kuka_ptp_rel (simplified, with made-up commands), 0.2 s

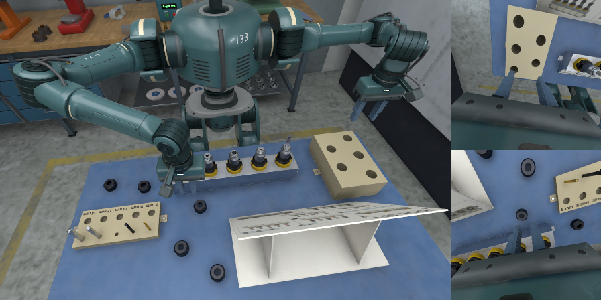R joints 107 37 -111 108 -80 77 -108, 433 -141 152, 0 0 -100, -8 -100 0, 20. L joints 101 91 -84 123 100 -105 29, 316 397 237, 0 0 -100, -8 -100 0, 46. Torso joints 425. Base. Camera 760 -65 690, -64 6 -77, 13 99 -3

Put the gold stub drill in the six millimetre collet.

R: PTP_REL {A1 -0.42, A2 5.20, A3 -2.57, A4 -1.98, A5 -1.07, A6 -1.17, A7 -8.52}
